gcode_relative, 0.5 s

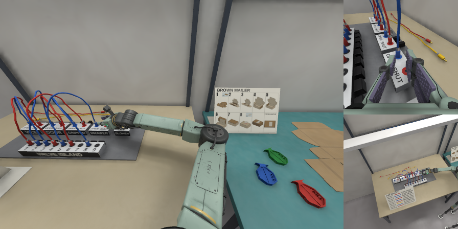R 765 411 97, 39 84 -38, 91 -41 3, 23. Base. Camera 244 2 516, 82 2 -57, 3 -100 0

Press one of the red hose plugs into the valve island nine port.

G91 G1 X19.5 Y-41.2 Z22.0 A-24.8 B11.4 C-1.8 S39.8
